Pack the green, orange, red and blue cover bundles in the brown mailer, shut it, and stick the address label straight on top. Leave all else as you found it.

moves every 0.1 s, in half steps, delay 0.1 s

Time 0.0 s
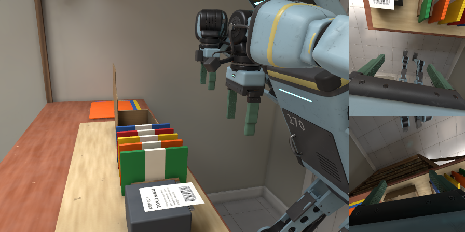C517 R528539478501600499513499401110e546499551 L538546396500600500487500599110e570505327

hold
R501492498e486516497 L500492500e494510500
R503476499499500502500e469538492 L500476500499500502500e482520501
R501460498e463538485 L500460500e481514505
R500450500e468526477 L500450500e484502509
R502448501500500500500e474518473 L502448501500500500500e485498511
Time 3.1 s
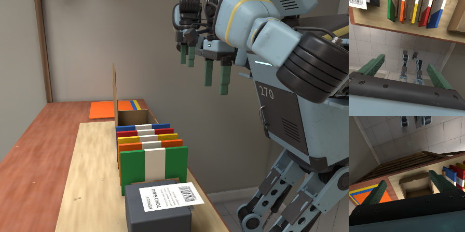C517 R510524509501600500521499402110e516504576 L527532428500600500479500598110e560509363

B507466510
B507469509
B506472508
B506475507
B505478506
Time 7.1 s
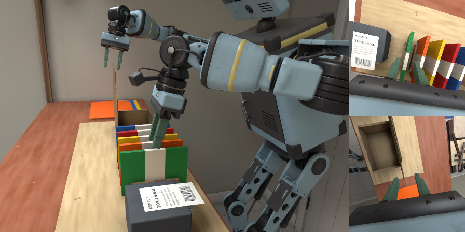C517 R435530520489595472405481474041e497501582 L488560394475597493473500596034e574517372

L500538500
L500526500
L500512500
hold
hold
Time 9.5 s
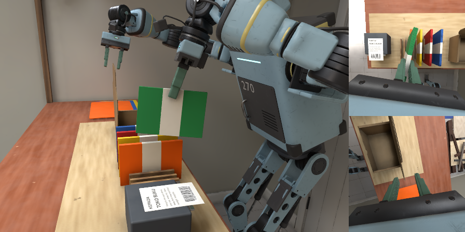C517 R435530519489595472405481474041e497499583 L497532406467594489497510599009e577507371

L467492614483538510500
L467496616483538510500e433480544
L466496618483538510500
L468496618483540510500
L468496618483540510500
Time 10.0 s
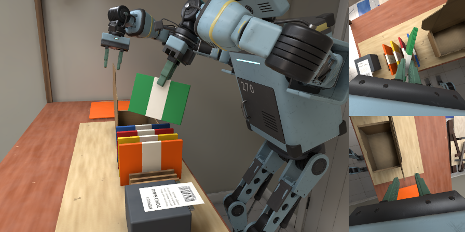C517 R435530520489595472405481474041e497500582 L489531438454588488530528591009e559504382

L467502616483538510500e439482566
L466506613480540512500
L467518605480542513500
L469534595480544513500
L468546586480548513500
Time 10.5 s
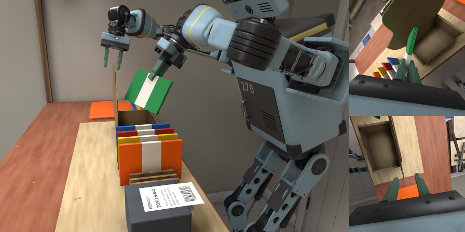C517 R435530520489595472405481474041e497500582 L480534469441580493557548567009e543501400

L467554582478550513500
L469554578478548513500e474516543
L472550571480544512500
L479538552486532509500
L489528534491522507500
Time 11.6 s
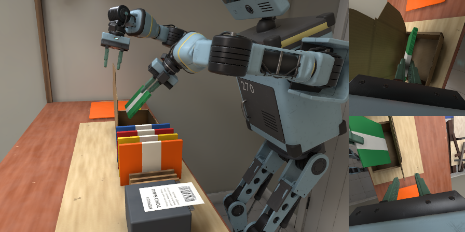C517 R435530520489595472405481474041e497499583 L470550493431572508572567520009e533508415

L486522497
L481540494499500502500
L479554494
L481562494
L483560495e496530505
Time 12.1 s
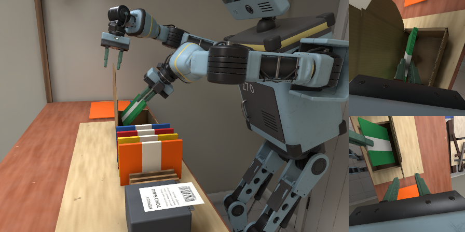C517 R435530520489595472405481474041e497499583 L466560492431572508572567520009e532513415

L488550497
L491536496
L493520497
L496512499500500500515
L498506499
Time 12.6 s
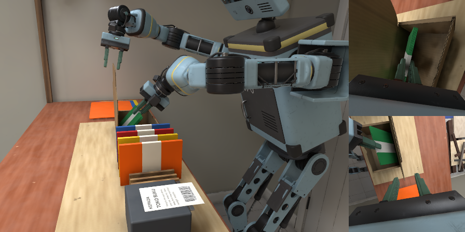C517 R435530520489595472405481474041e497500583 L462571491431572508571567520009e532520416

hold
hold
hold
hold
hold
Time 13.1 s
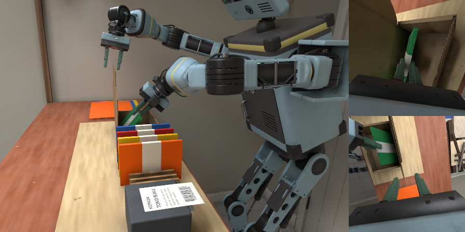C517 R435530520489595472405481474041e497500583 L462571491431572508572567520019e532521416

hold
L502502501
L506512502
L510522502
L510526502
L510524502
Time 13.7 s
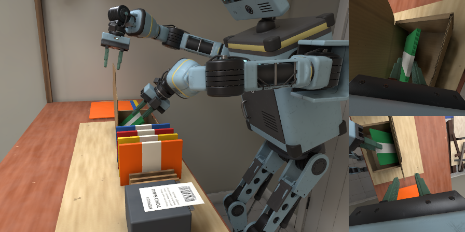C517 R435530520489595472405481474041e497500583 L464574491431572508571567520024e532522416

L507516503
hold
hold
hold
L506492502
L514482503
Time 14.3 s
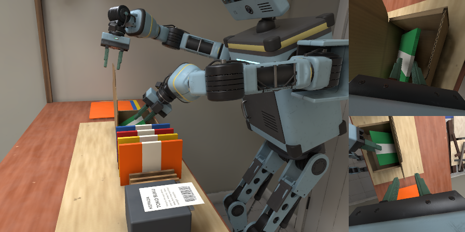C517 R435530520489595472405481474041e497500583 L465577492431572508571567520024e532524417

L526464500501496498500
L533450492503490497510e504468489
L537436476509480495500e509462478
L537426457514468491500e515462467
L533432433520460488500e522470457
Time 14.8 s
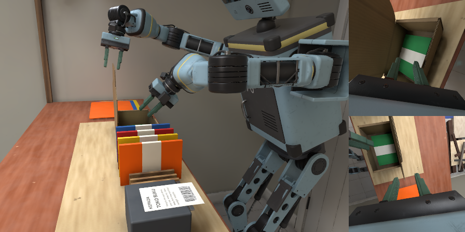C517 R435530520489595472405481474041e497499583 L472566490431573505571565527034e533518413

L527440416522454487500e530474447
L522462401523450485500
L518476391523450485500
L516492386523450485500
L514494383523450485500e551504436
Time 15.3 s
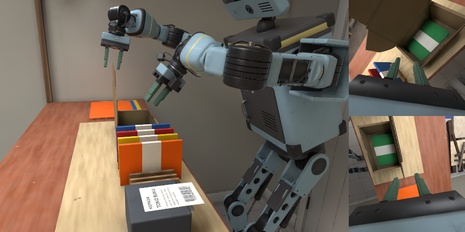C517 R435530520489595472405481474041e497499583 L479552467441581494557547567034e542513399

L516494384523450485500e554500440
L516494386522450487500e554504446
L516494386522450487500e554506451
L516494386523452485500e555504455
L513500391523452485500e549504464
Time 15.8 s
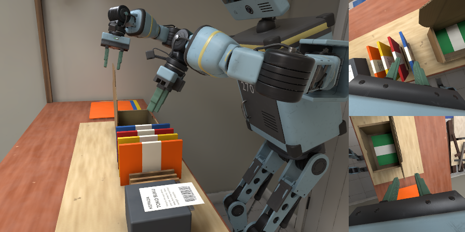C517 R435530520489595472405481474041e497500583 L484551435456589488523524595034e557515383

L510508399520452487500e542506471
L503518413518456488500
L497526428517462490500
L495522448514470493500
L496516468509480495500
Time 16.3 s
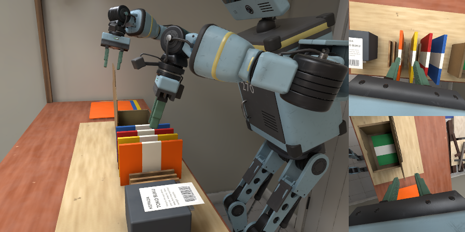C517 R435530520489595472405481474041e497500583 L485554409472596492483504598034e566517376

L497508486
L500504496500498500500
hold
hold
L500512500
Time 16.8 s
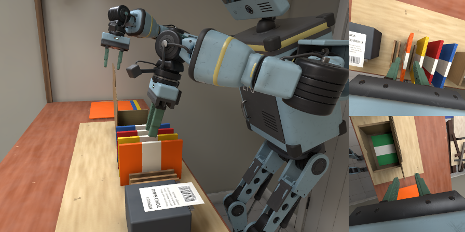C517 R435530520489595472405481474041e497499583 L485556405475597493474500597034e567518375

L499526502
L500540500
L500546500
L500538500
L500524500
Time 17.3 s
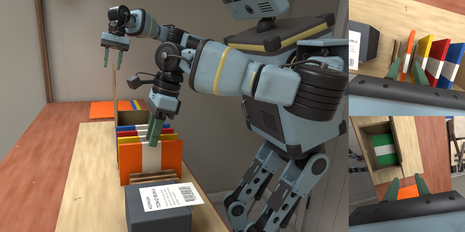C517 R435530520489595472405481474041e497499583 L485564405475597493474500597034e568522375

L500512500
hold
hold
L500500500500500500466
hold
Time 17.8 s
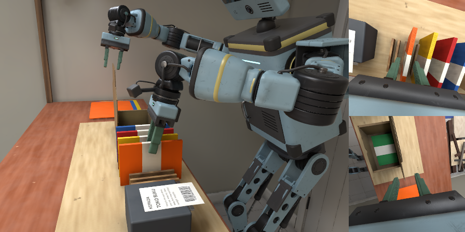C517 R435530520489595472405481474041e497499583 L485568405475597493474500597034e568523375

hold
hold
hold
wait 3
L502486501
L502468501
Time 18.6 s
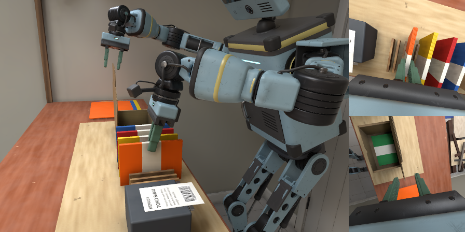C517 R435530520489595472405481474041e497499583 L485567405475597493474500597009e568523375

L507438503e501468498
L517414505500502500500
L531398508497508503500
L540394514494514504500
L537404526490522504500
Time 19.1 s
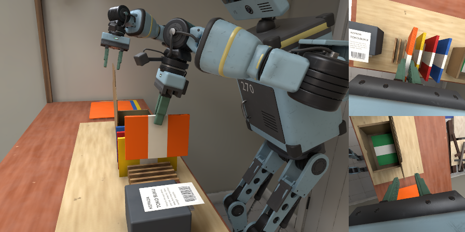C517 R435530520489595472405481474041e497500583 L490547406473596492478501598009e569516374

L529420542486528507500
L509446570483536510500e481468514
L488470594480540512500e458472529
L473486610478544511500e441480541
L467494616478546511500e432484551
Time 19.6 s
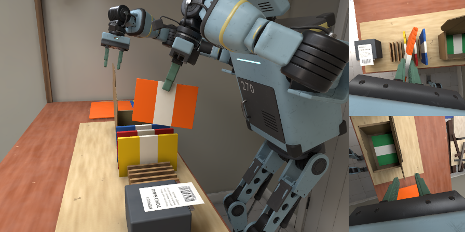C517 R435530520489595472405481474041e497499583 L493531424462592488508516598009e566507377

R500500500 L465496620480546512500e432486557
L467496620480546513500e434486564
L468498618480546513500e439486566
L467506614480546513500e445488567
L466518607478548513500
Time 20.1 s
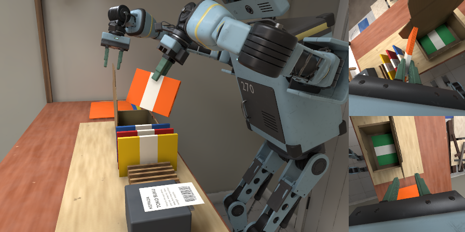C517 R435530520489595472405481474041e497499582 L484531456447584490545538581009e548503393

L467530599477548515500
L468544591477550515500
L468554584478550513500
L469556578478548513500e475520542
L471552572480544513500e479518537
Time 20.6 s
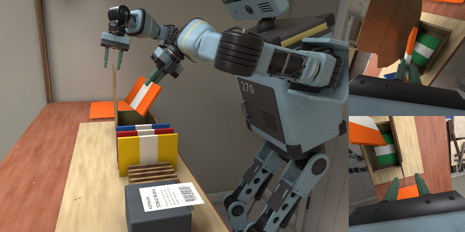C517 R435530520489595472405481474041e497500583 L475542482435576500569559543009e537506408

L479538554486534509500e484516528
L487528533491522505500e491512518
L492510514496510505500
L499504504
hold
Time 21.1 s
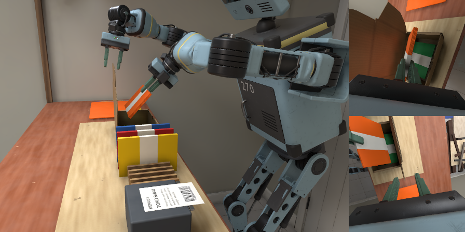C517 R435530520489595472405481474041e497499583 L470549493431572508571567520009e533509415

L500498500500500500500
hold
L498500499
L494508498
L487520495
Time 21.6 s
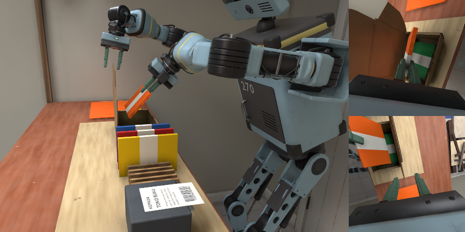C517 R435530520489595472405481474041e497499583 L470550493431572508572567520009e533509415

L479536494
L475552492
L479558494
L483554495
L486542497
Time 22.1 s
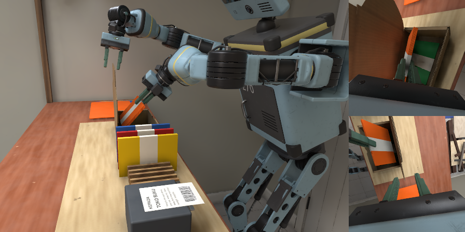C517 R435530520489595472405481474041e497499583 L464562492431572508572567520009e532516416

L491530496
L494520498
L496512499500500500515
L498504499
hold
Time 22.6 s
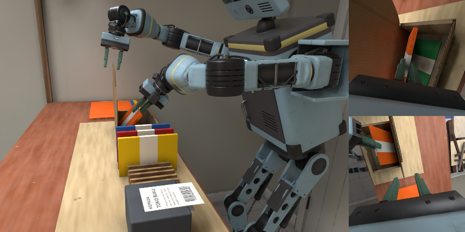C517 R435530520489595472405481474041e497499583 L462569491431572508572567520018e532521416

hold
L500502500
L504508501
L507516503
L512524503e500506500
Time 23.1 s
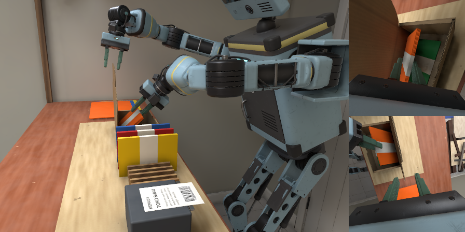C517 R435530520489595472405481474041e497499583 L463570491431572508572567520024e532522416

L512528503
L510524502
L508520501
L504510501
hold
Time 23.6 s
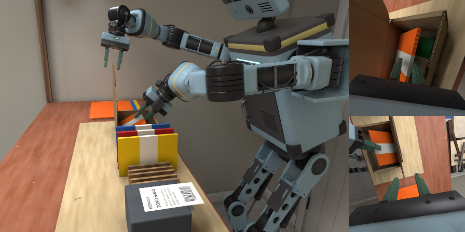C517 R435530520489595472405481474041e497499583 L465576492431572508572567520025e532525416

hold
L506492502
L514482503
L524466499503496499500
L533452494503490497510
L536436475509480495500
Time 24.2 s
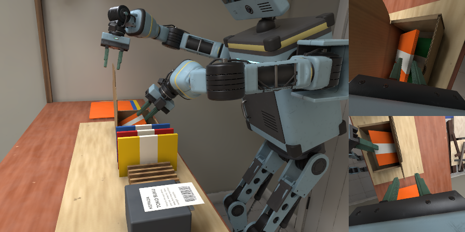C517 R435530520489595472405481474041e497499583 L468572492431572508572566521024e532523415

L534430458514468493500e512464470
L529434438520460488500e519466464
L522444429522454487500
L513460423523450485500
L510482422523450485500
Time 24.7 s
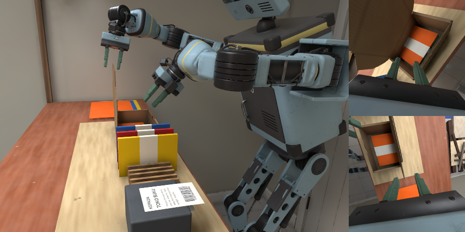C517 R435530520489595471405481474041e497499583 L477555480436577498565556551034e536515407

L506490421523450485500
L505494422523450485500
L507494423522450487500e525500465
L507494423522450487500e524498467
L506492425522452487500e526502467
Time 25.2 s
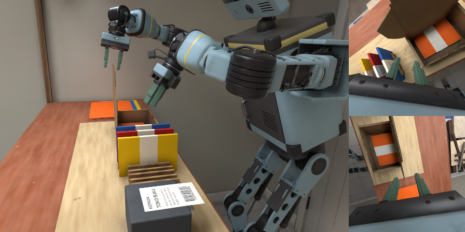C517 R435530520489595472405481474041e497499583 L479552458450586489538533587034e543516397

L506494425523452485500e524504471
L504498426522452487500
L501508427520452487500
L498518430520456488500
L495526438517462490500
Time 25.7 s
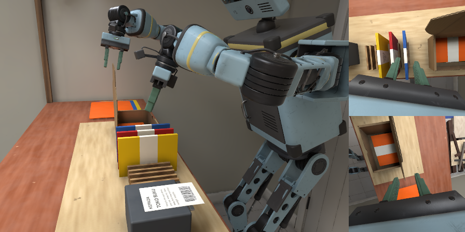C517 R435530520489595472405481474041e497500583 L480551438467594489497510599034e550518389

L495524453514472493500
L495516470509482495500
L498508484503490497500
hold
hold
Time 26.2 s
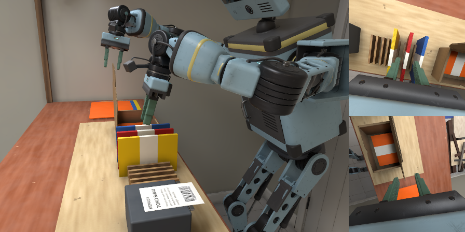C517 R435530520489595472405481474041e497500583 L479556427475597493474500596034e553521385

hold
L500514500
L497528501
L498540499
L498544499e505514498
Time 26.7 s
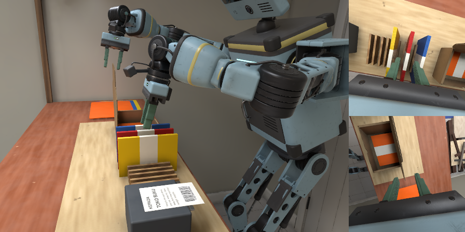C517 R435530520489595472405481474041e497500583 L479560427475597493474500596034e553523385

L500540500
L500526500
hold
L500502500
L500500500500500500466
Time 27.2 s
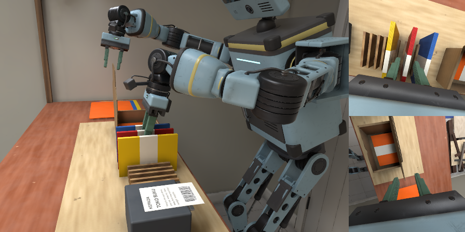C517 R435530520489595472405481474041e497499583 L479568427475597493474500596034e554526385

hold
hold
hold
hold
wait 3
L500486500
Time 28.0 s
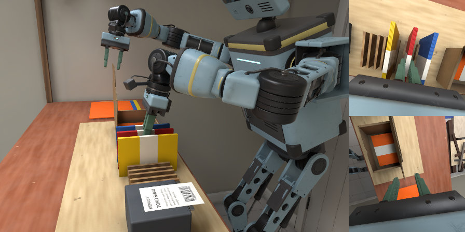C517 R435530520489595472405481474041e497499583 L479568427475597493474500596009e554526385

L502468501
L507442503
L515420506499502502500
L527402509497508503500
L537396510494514504500e507448494
